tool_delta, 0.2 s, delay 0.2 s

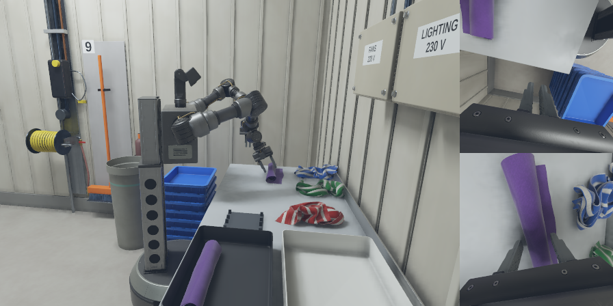R 243 517 1648, 47 88 -7, 87 -48 -13, 56. L 125 431 1867, 0 100 0, -99 0 15, 13. Base. Camera 558, 0 25 97, 100 -1 0

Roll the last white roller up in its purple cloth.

R499500513499500500500 L500500500500500500500 B500500500
